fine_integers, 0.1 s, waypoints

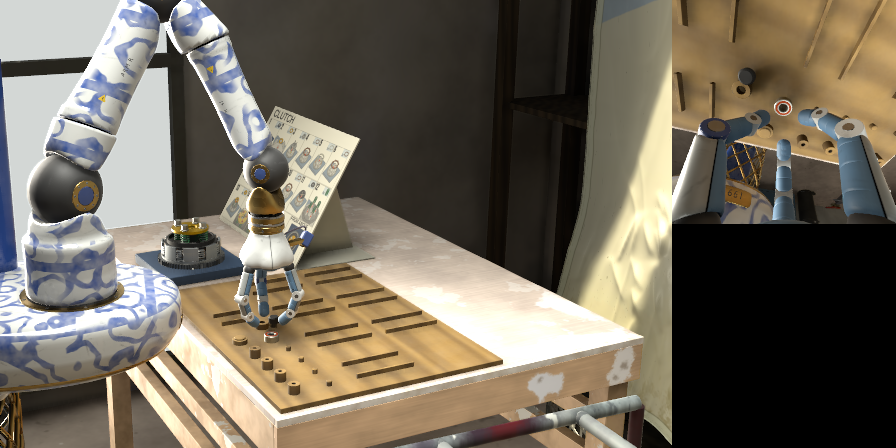R 373 37 59, 0 -1 -100, 5 -100 1, 38, tips 0 -27 146, 24 14 147, -24 13 146. Base. Camera 144 -1590 708, 20 94 -29, 98 -21 1
37324,3732,5905,31325,824,-66,3799,0,-2668,14632,2352,1353,14670,-2363,1341,14628,0,0,0

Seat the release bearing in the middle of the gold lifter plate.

37318,3651,5423,31326,605,-31,3833,0,-2678,14631,2383,1392,14668,-2375,1342,14623,29,-8,-2
